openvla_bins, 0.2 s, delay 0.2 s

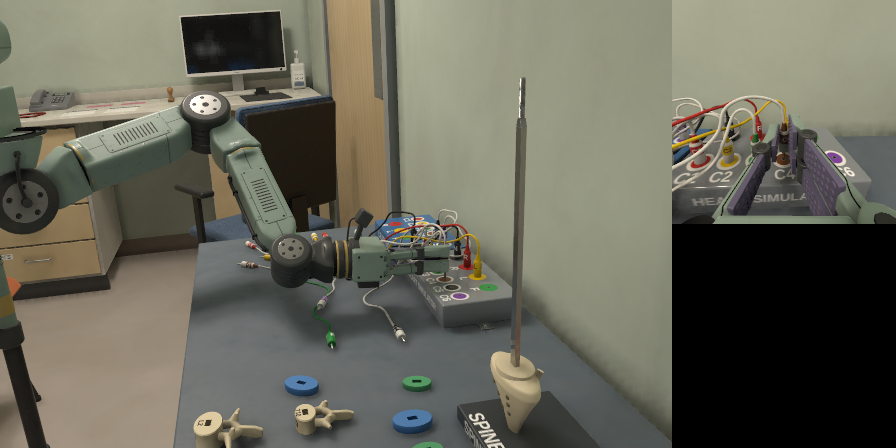R 170 54 1054, 100 -3 10, 10 28 -96, 11. Base. Camera 1221, -6 -95 -30

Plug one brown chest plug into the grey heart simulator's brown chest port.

128 132 129 128 128 128 0 128 128 128
